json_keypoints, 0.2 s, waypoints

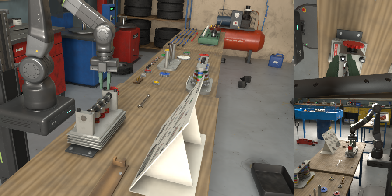R 384 12 982, 0 1 -100, 98 20 0, 19. Base. Camera 840 -980 1400, -24 89 -40, 96 28 5
{"arm": {"points": [383.9, 10.6, 1101.7, 364.7, 7.7, 981.7, 403.0, 15.3, 981.7]}, "base": [0.0, 0.0, 0.000]}

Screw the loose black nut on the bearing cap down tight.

{"arm": {"points": [384.5, 10.7, 1101.9, 369.2, -1.3, 981.9, 398.8, 24.2, 981.9]}, "base": [0.1, 0.1, 0.000]}
